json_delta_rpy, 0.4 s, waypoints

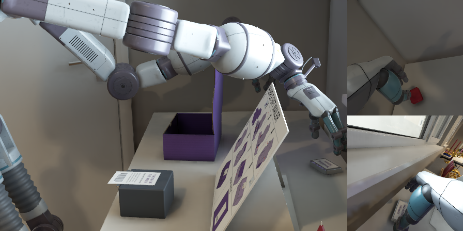R 961 -123 88, 24 8 -97, 33 -95 0, 108, tips 22 -6 153, 30 123 155, 6 122 154. L 851 388 129, 0 0 -100, -87 -48 0, 26, tips 21 -34 153, 30 -81 155, 6 -81 154. Base. Camera 600 -1442 543, -5 96 -27, 100 4 -4

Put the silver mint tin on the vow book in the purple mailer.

{"right": {"position": {"x": 0.3, "y": 0.9, "z": -11.0}, "rotation": {"roll": -0.1, "pitch": 0.1, "yaw": 0.1}, "grip": 0.87, "thumb": {"thumb_x": 0.0, "thumb_y": 3.0, "thumb_z": 0.0}, "index": {"index_x": 0.0, "index_y": -4.0, "index_z": 0.0}, "middle": {"middle_x": 0.0, "middle_y": -4.0, "middle_z": 0.0}}, "left": {"position": {"x": -0.4, "y": -0.2, "z": -0.6}, "grip": 0.23, "thumb": {"thumb_x": 0.0, "thumb_y": 0.3, "thumb_z": 0.3}, "index": {"index_x": 0.0, "index_y": -0.5, "index_z": 0.0}, "middle": {"middle_x": 0.0, "middle_y": -0.1, "middle_z": 0.0}}, "base": {"forward": -0.2, "left": 0.1, "turn_left": 0.0}}
